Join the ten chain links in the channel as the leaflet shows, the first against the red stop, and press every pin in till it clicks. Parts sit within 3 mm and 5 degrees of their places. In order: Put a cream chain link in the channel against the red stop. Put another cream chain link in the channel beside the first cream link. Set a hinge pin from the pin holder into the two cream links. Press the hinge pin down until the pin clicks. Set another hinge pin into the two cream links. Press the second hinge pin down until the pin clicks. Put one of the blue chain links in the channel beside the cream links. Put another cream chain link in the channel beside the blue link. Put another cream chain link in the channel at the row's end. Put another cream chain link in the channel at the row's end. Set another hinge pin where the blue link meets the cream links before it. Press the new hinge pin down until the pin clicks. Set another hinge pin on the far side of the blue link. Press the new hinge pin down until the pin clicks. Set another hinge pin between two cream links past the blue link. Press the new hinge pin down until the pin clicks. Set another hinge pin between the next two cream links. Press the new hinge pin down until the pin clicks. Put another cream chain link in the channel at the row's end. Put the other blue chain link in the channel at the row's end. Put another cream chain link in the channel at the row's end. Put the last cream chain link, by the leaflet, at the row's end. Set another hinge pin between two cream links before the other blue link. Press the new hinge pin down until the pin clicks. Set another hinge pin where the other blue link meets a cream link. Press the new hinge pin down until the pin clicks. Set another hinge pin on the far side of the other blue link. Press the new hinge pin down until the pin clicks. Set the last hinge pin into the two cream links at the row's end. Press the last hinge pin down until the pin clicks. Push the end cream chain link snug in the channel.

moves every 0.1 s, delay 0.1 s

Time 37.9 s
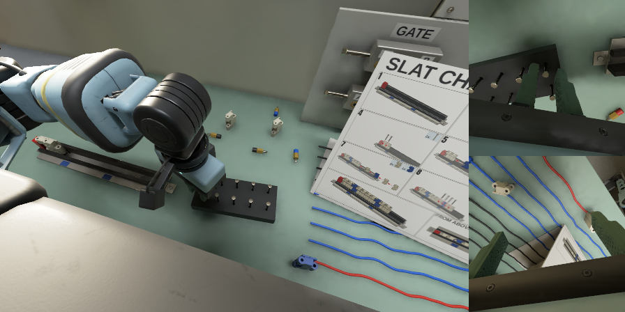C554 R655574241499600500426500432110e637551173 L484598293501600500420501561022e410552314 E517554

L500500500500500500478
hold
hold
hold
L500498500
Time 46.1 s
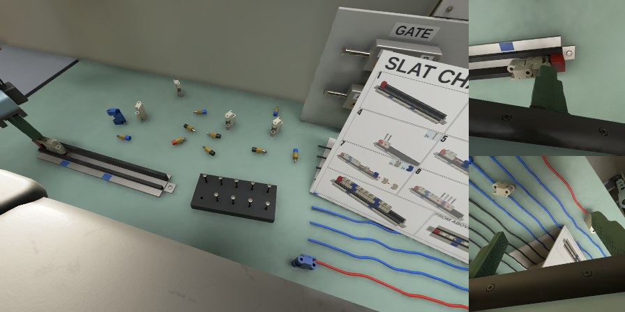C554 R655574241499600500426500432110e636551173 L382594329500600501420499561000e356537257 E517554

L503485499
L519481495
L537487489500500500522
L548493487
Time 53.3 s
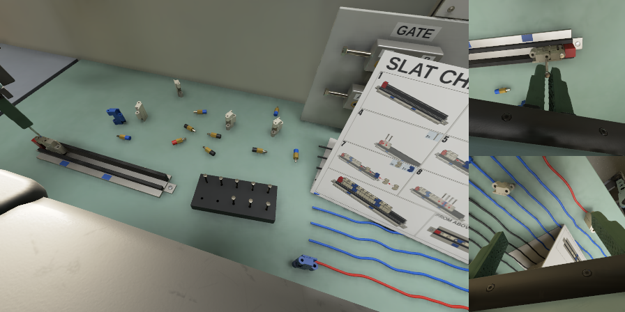C554 R655573241499600500426500432110e637551173 L388581327500600500420500560007e357538258 E517554

L500509499501500500500
L500508500
L500505501
L500505501
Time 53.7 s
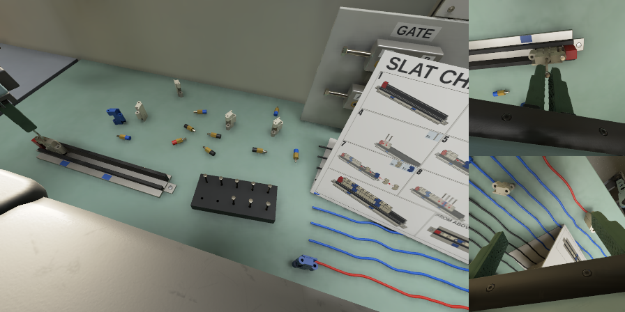C554 R655573241499600500426500432110e637551173 L388584327500600501420500561007e357538257 E517554

L500505500
L500503500
hold
hold
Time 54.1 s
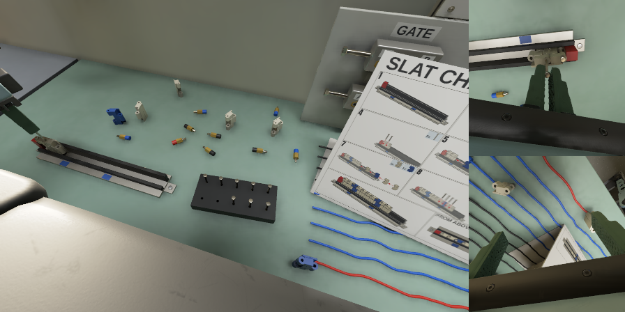C554 R655573241499600500426500432110e637551173 L388586327500600500420500561007e357538257 E517554

L500510500
L500518500
L500515500
L499509500500500500510
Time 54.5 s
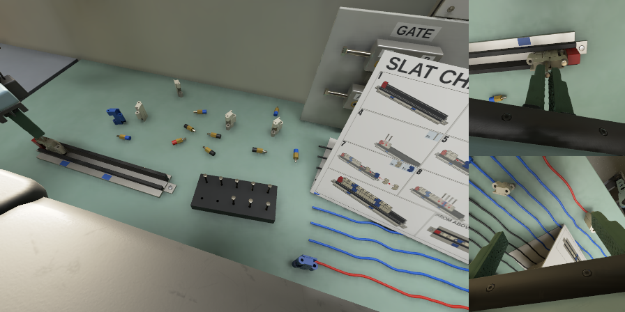C554 R655573241499600500426500432110e637551173 L388590327500600500420500561007e357538257 E517554

L499504500500500500509
hold
hold
L501498500
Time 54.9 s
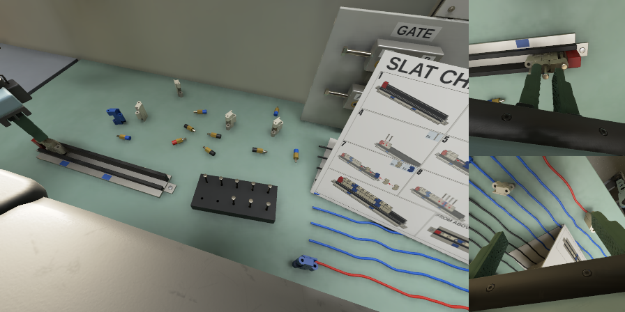C554 R655573241499600500426500432110e637551173 L388592327500600500420500561016e357538256 E517554

L501494500
L501490500
L501492500
L501496500
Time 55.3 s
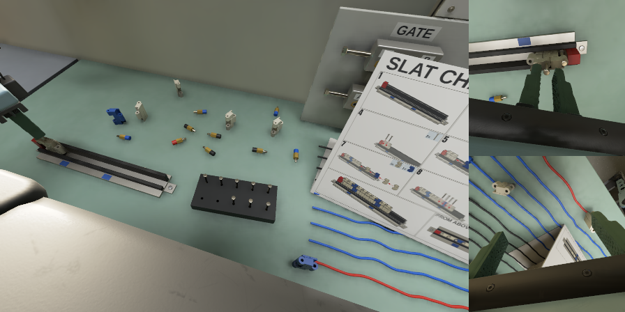C554 R655573241499600500426500432110e637551173 L388589327500600501420500561016e357538256 E517554

L500499500
hold
L500500500500500500484
hold
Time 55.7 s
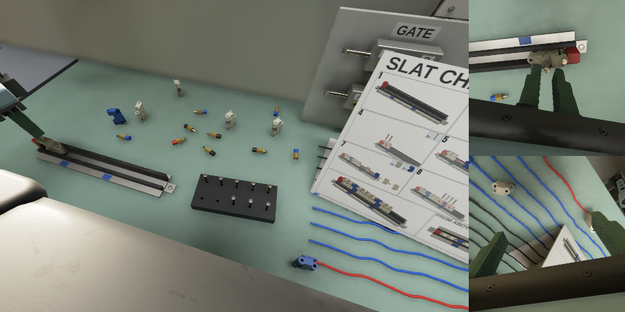C554 R655573241499600500426500432110e637551173 L388588327500600501420500561016e357538257 E517554

hold
hold
L500501500
L500506500
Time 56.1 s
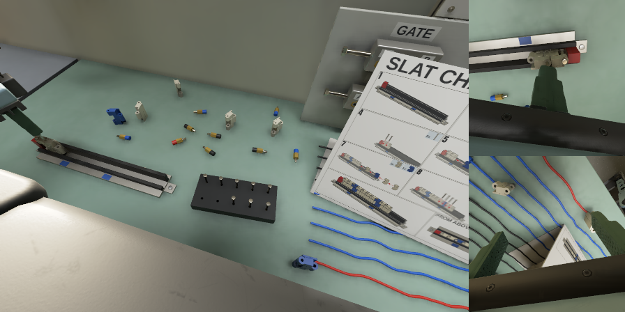C554 R655573241499600500426500432110e637551173 L388588327500600501420500561000e357538257 E517554

L499511500
L499513500
L500517500
L499518500
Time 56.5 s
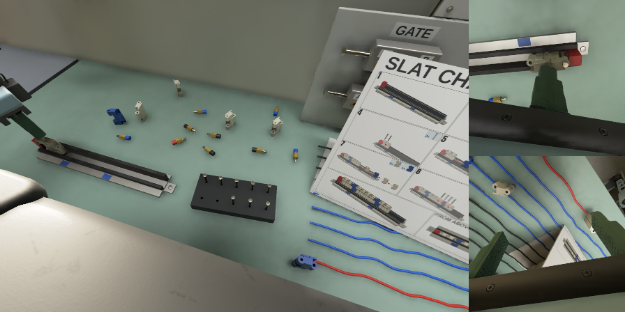C554 R655574241499600500426500432110e636551173 L388591327500600501420500561000e356538257 E517554

L499517500
L500512500
hold
L499510500499500500500
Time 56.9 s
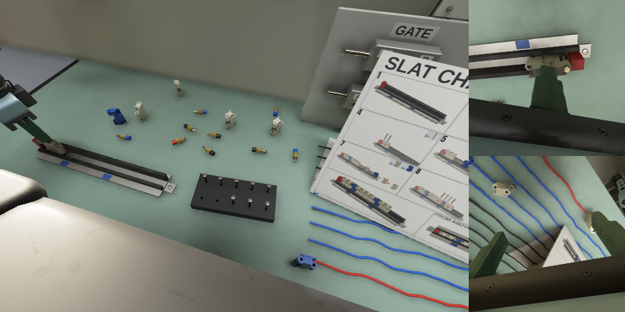C554 R655574241499600500426500432110e636551173 L388594328500600501420499560000e356538257 E517554

hold
L500507500
L500496500
L502485502499502500500
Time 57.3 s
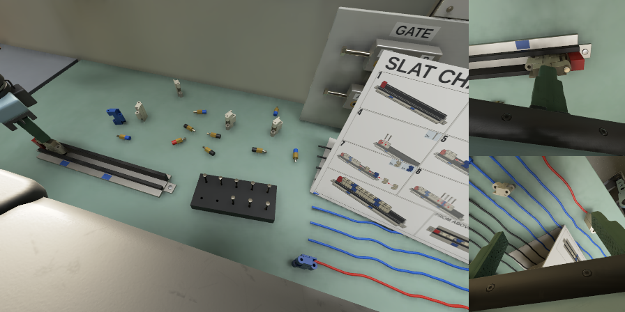C554 R655574241499600500426500432110e636551173 L388594327500600500420500560000e356538257 E517554

L513482513500511500500
L526488525500522500536
L535496534500529500500
L538502537500532500500
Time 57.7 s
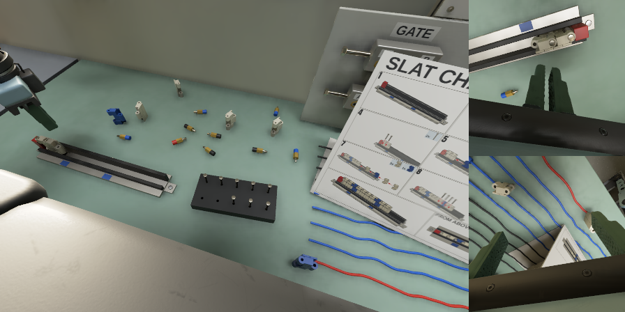C554 R655573241499600500426500432110e637551173 L395588335500600500436500577015e359539264 E517554

L539504538500533500500e524507546
L538503537501532500500e527502544
L535502533501529500500e527503538
L528503526501524500500
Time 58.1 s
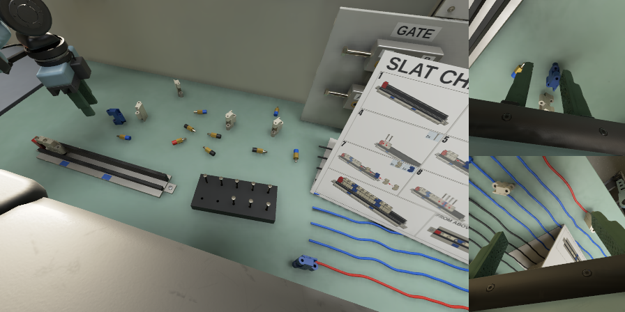C554 R655573240500600500426500432110e637551173 L412590351500600500479500598036e369542284 E517554

L516503515501513500500
L505501505500504500500
L500500500
hold
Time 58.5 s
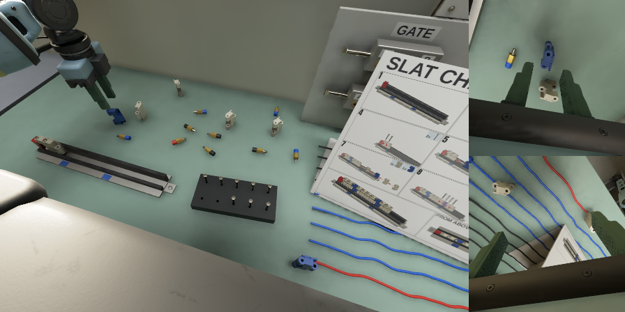C554 R655573241500600500426500432110e637551173 L418591356500600499496501600036e376543292 E517554

L500503500501500500500
L500517501501502500500
L500530501500503500500
L500525501500502500500
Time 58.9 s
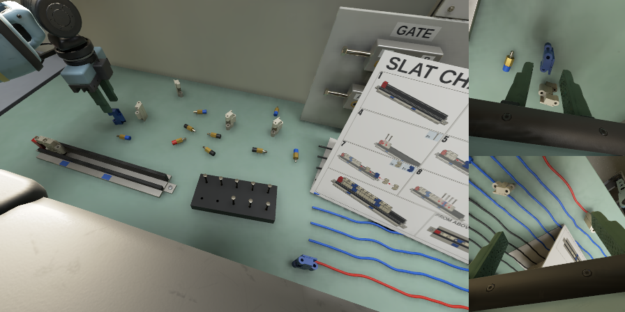C554 R655573241499600500426500432110e637551173 L418596356500600500498500600036e376544292 E517554

L500511500
hold
hold
L500500500500500500464
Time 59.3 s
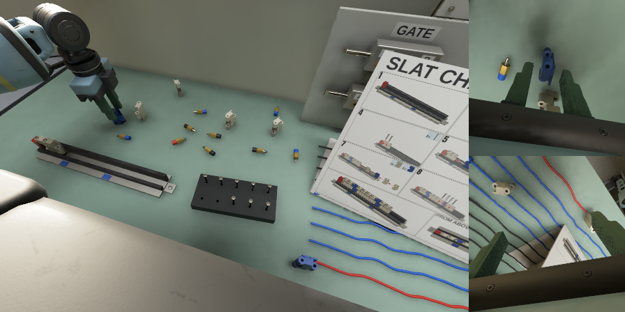C554 R655573241499600500426500432110e637551173 L418600356500600500499500600036e376546292 E517554

hold
hold
hold
hold
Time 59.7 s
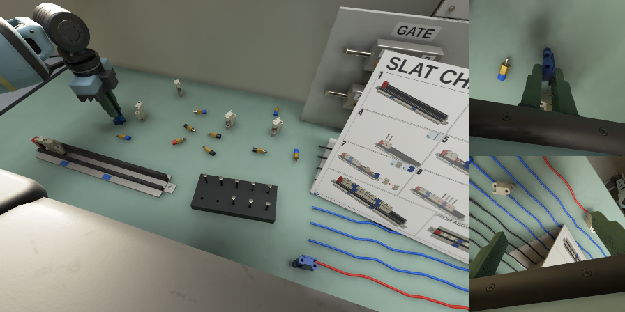C554 R655573241499600500426500432110e637551173 L418600356500600500499500600014e376546292 E517554

hold
L500497500
L501481500
L501464500
L500458499
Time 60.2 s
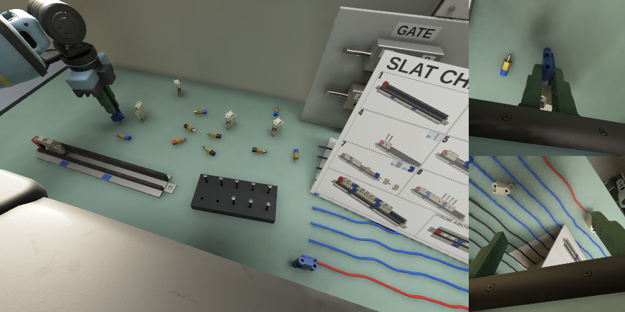C554 R655573240499600500426500432110e637551173 L418595356500600500499500600013e376545292 E517554

L500462499
L500477500
L500492500
hold
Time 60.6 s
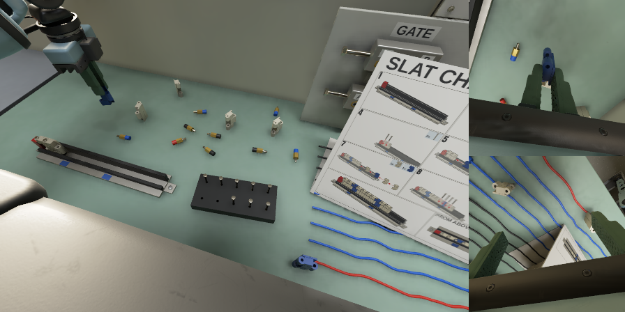C554 R655573241499600500426500432110e637551173 L418582356500600500499500600013e376542293 E517554

hold
L488500485500514500500e486496484
L475501470500529500500
L468502462500536499500
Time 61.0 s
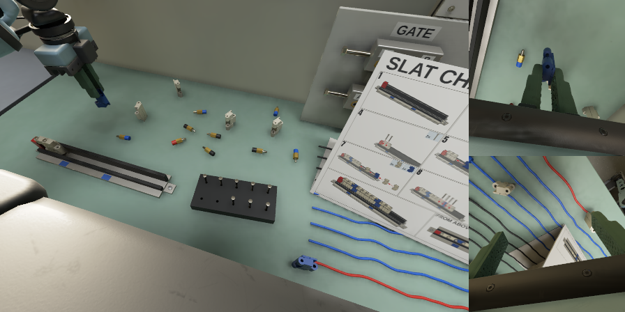C554 R655574241499600500426500432110e636551173 L415582352500600500514500599013e374541291 E517554

L467504460500537499500
L471505464500534500500
L477506470499528500500
L486504483499517500500
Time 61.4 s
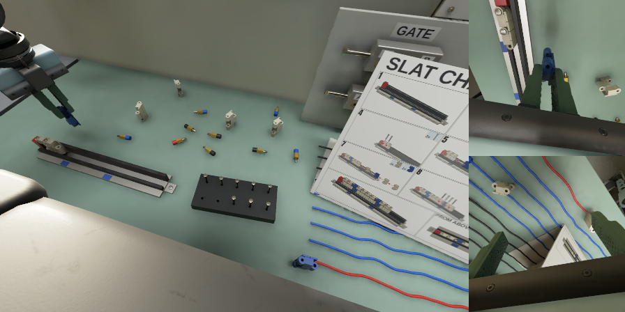C554 R655574241499600500426500432110e637551173 L402584336500600501561499579013e363540273 E517554

hold
L500500500
hold
L501500498500498500500
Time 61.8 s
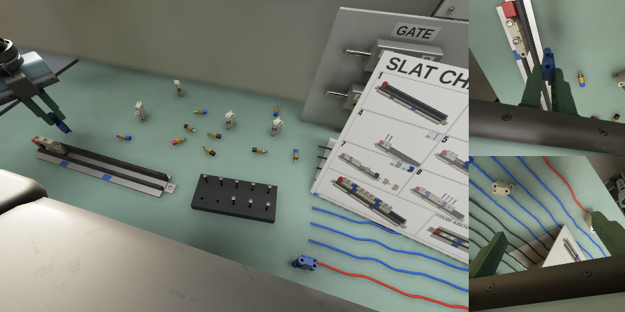C554 R655574241499600500426500432110e637551173 L399584333500600500569500573013e360539268 E517554

L502501490500488500500
L504502481500477501500
L506505477500472501500
L506509478500473500500
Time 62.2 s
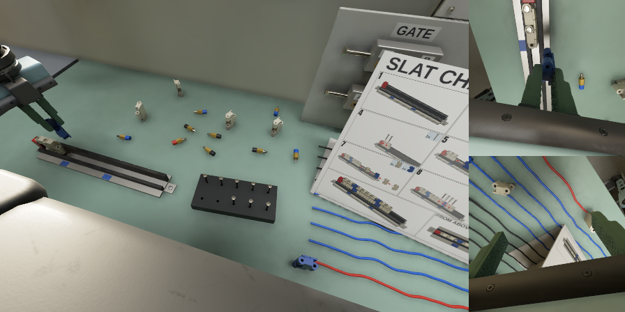C554 R655574241499600500426500432110e637551173 L401585328499600500550500587013e359539265 E517554

L503517486500483500500
L500524495
L500521501
L501515504
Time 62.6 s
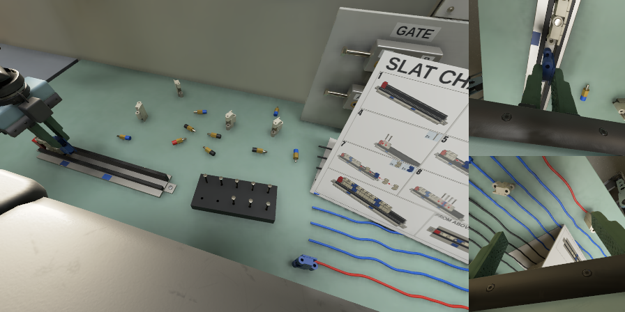C554 R655574241499600500426500432110e637551173 L402593323499600500531500595013e358538260 E517554

L501514503500500500500
L500515501
L498510502
L496504502
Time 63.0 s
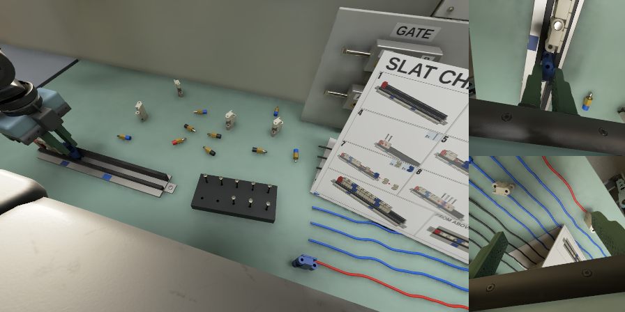C554 R655574241499600500426500432110e637551173 L402598323500600500531500595014e358539261 E517554

L492504503
L488504505
L487504505
L488504505
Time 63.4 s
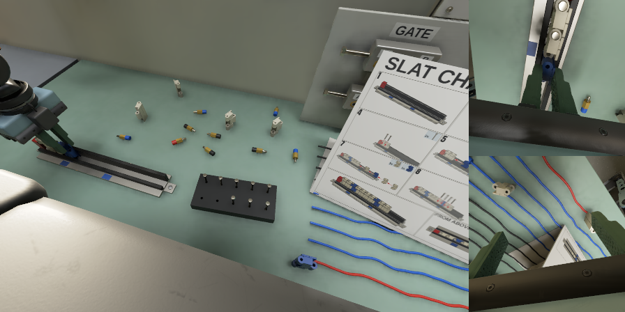C554 R655574241499600500426500432110e637551173 L399598324500600500531500595013e357539260 E517554

hold
hold
L497504502
hold
L497504502500500500513
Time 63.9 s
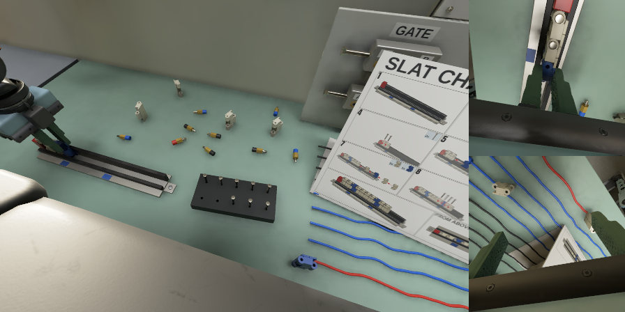C554 R655574241499600500426500432110e636551173 L397598325500600500531500595013e357538260 E517554

hold
hold
hold
L501496499
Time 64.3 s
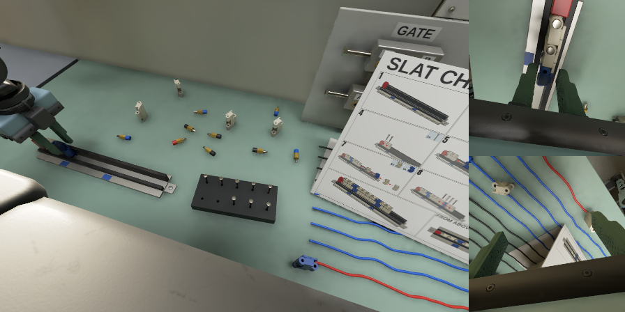C554 R655573241499600500426500432110e637551173 L397599325500600499531500595026e357538259 E517554

L502484502500502500500
L506473506500507500510
L518478517500520500500
L530488528500532500500
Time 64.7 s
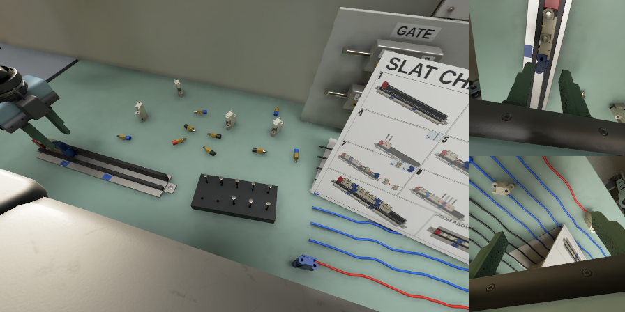C554 R655573241500600500426500432110e637551173 L399592327500600500539500592036e358538261 E517554

L535496533500537500500
L535498534501538500500e521505543
L535500533501538500500
L535499533501538500500
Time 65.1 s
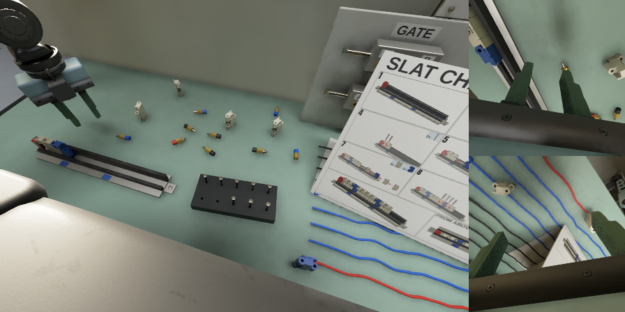C554 R655573240500600500426500432110e637551173 L413590341500600500582500557036e365542278 E517554

L535502533500538500500
L534502533500537500500
L530502528501532500500
L524502522501526500500
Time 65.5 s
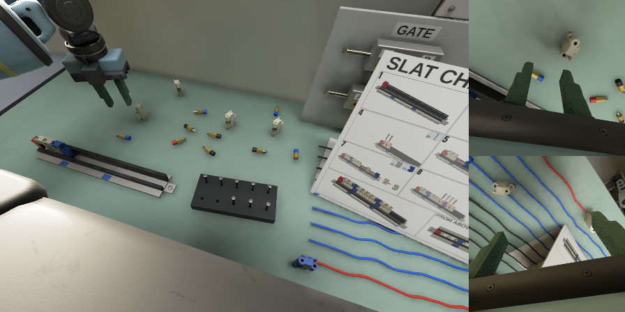C554 R655573240500600500426500432110e637551173 L428590355500600499600500505036e378544295 E517554

L513501513501515500500
hold
hold
hold
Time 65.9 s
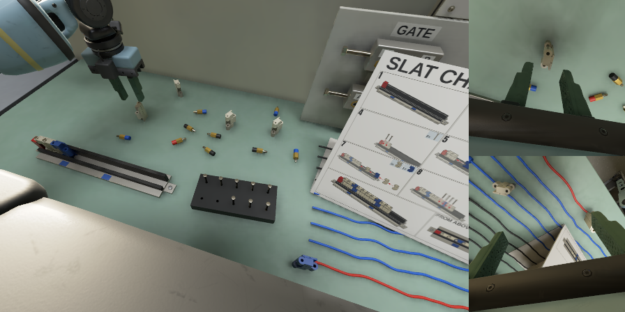C554 R655573241500600500426500432110e637551173 L433591360500600500599500486036e385544301 E517554

L500500500500500500500
hold
L501510500
L501526501e500504500
L500529501e500507499
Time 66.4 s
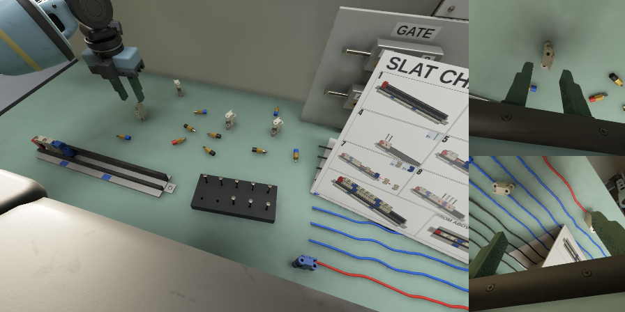C554 R655573241499600500426500432110e637551173 L433592360500600500599500487036e385545301 E517554

L499517500e500504500
L500506500e500502500
hold
hold
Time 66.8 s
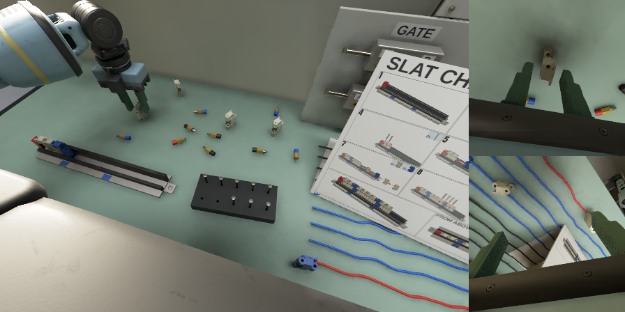C554 R655573240499600500426500432110e637551173 L433600360500600500599500487036e385547300 E517554

hold
L500500500499500500464
hold
hold
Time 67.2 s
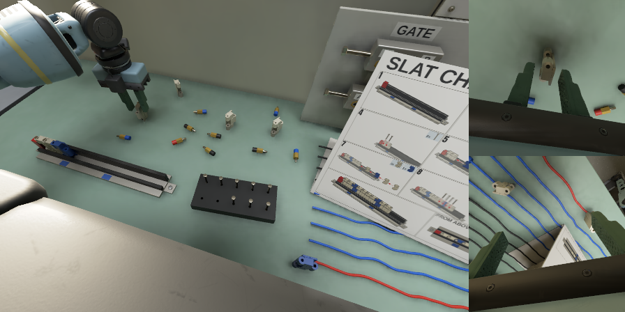C554 R655573240499600500426500432110e637551173 L433600360500600499599500487026e385547301 E517554

hold
hold
hold
L500490500
L500472499
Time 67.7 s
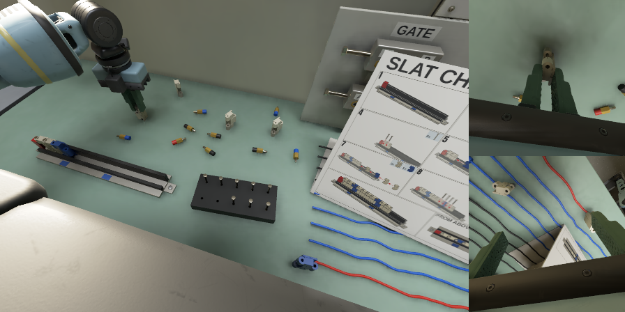C554 R655573240499600500426500432110e637551173 L433600360500600499599500487013e385547301 E517554

L500460499
L500458499
L500468500
L500485500
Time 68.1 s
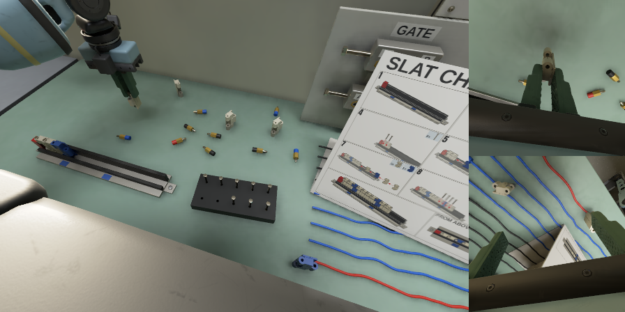C554 R655573241499600500426500432110e637551173 L433586360500600500599500487013e385542301 E517554

L500498500
hold
hold
L490499489500491500500
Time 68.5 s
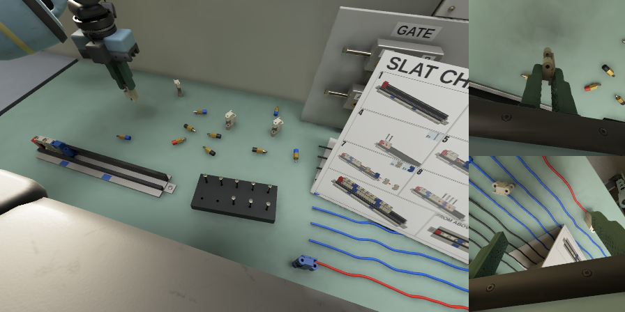C554 R655573240499600500426500432110e637551173 L433582360500600499599500487013e386541302 E517554

L479497477501481500500
L472497469501475499500e469496471
L471499466500473499500e469496467
L470501466499472500500e471498465
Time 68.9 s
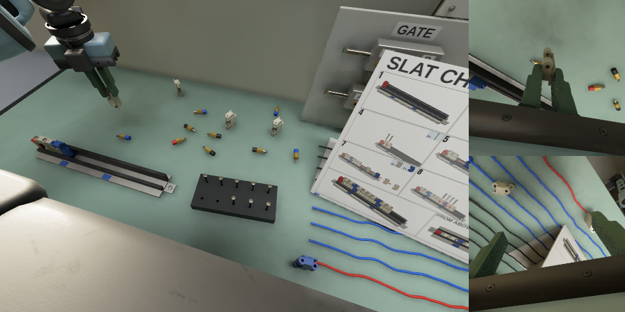C554 R655573240499600500426500432110e637551173 L424581350500600501599500516013e377540294 E517554

L470502467499471500500
L470504467499471500500
L471506467499473500500
L475506471500477500500
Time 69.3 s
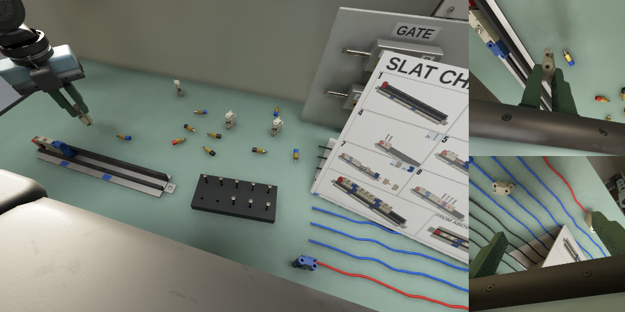C554 R655574241499600500426500432110e637551173 L411582335500600500583500556013e365540278 E517554

L480506478500482500500
L489504487499490500500
L496501496
hold
